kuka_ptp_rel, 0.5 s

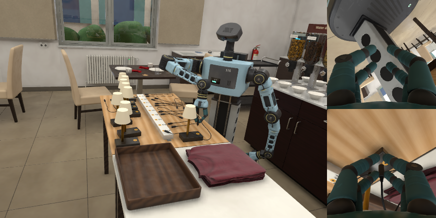R joints 100 24 -107 112 84 -72 -8, 411 -18 902, 16 5 -99, -13 99 3, 4, tips 19 -10 131, 19 10 131, -19 12 132, -19 -12 132. L joints -6 33 -97 32 7 51 -146, -26 224 477, -10 -77 -63, 66 -53 53, 17, tips 19 17 131, 19 -17 131, -19 -16 131, -19 17 131. Torso joints 672. Base. Camera 1684 435 1465, -82 -46 -36, -51 86 7

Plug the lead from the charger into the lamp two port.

R: PTP_REL {A1 -1.06, A2 -4.55, A3 -2.09, A4 -3.53, A5 -8.39, A6 -0.24, A7 11.73}
R: GRIP(3.5)
R: SET_middle({middle_x 0.0, middle_y -1.0, middle_z -1.0})
R: SET_ring({ring_x 0.0, ring_y 2.2, ring_z -1.2})
L: GRIP(17.6)
